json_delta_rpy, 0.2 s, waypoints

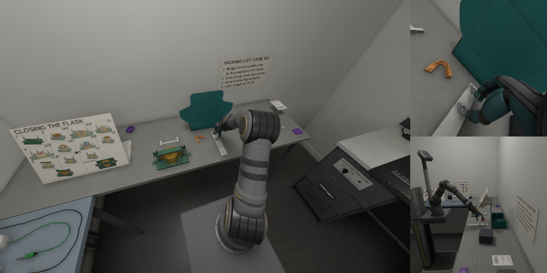R 556 -135 64, 0 1 -100, 100 -4 0, 29, tips 13 19 105, 18 60 105, 4 60 105. Base. Camera 14 133 705, 63 -21 -74, -32 -95 0

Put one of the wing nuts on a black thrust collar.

{"arm": {"position": {"x": -0.2, "y": 0.2, "z": -20.3}, "rotation": {"roll": -0.5, "pitch": 0.1, "yaw": 0.5}, "thumb": {"thumb_x": 0.2, "thumb_y": -0.2, "thumb_z": 0.0}, "index": {"index_x": 0.0, "index_y": 0.3, "index_z": 0.0}, "middle": {"middle_x": 0.0, "middle_y": 0.1, "middle_z": -0.2}}}
